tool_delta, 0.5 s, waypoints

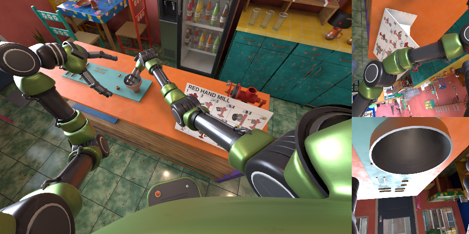R -265 615 670, -63 78 5, -14 -5 -99, 126, tips 0 -75 146, 12 74 147, -12 74 146. L -245 366 393, 60 78 20, 7 -29 95, 126, tips 0 75 145, 12 -74 147, -12 -74 146. Base. Camera 782, 0 87 50, 100 0 0

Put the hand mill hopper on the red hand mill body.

R496507522504498496500i500500500m500500500 L500500500t500500500i500501500m500500500 B500500500
